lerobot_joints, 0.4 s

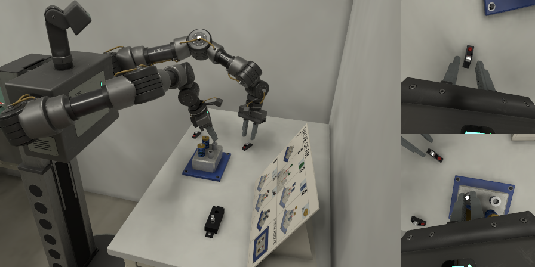R joints 108 -21 -105 75 -66 -4 -14, 535 184 121, 42 18 -89, 38 -92 -1, 10. L joints 108 23 -140 61 -54 44 -161, 647 332 62, -7 -16 -98, -92 40 0, 32. Torso joints 723. Base. Camera 848 -981 830, -26 83 -50, 95 30 0
{"right_j1.pos": 108.2, "right_j2.pos": -21.4, "right_j3.pos": -104.6, "right_j4.pos": 74.9, "right_j5.pos": -66.4, "right_j6.pos": -4.1, "right_j7.pos": -13.9, "right_grip.pos": 9, "left_j1.pos": 107.8, "left_j2.pos": 23.2, "left_j3.pos": -140.2, "left_j4.pos": 60.7, "left_j5.pos": -54.0, "left_j6.pos": 44.0, "left_j7.pos": -160.8, "left_grip.pos": 29, "t1.pos": 722.7, "forward.pos": 0.0, "left.pos": 0.0, "turn_left.pos": 0.0}

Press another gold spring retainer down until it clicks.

{"right_j1.pos": 107.6, "right_j2.pos": -21.4, "right_j3.pos": -105.0, "right_j4.pos": 75.0, "right_j5.pos": -66.1, "right_j6.pos": -4.7, "right_j7.pos": -13.9, "right_grip.pos": 0, "left_j1.pos": 107.8, "left_j2.pos": 23.2, "left_j3.pos": -140.2, "left_j4.pos": 60.7, "left_j5.pos": -54.0, "left_j6.pos": 44.0, "left_j7.pos": -160.8, "left_grip.pos": 29, "t1.pos": 722.6, "forward.pos": 0.0, "left.pos": 0.0, "turn_left.pos": 0.0}
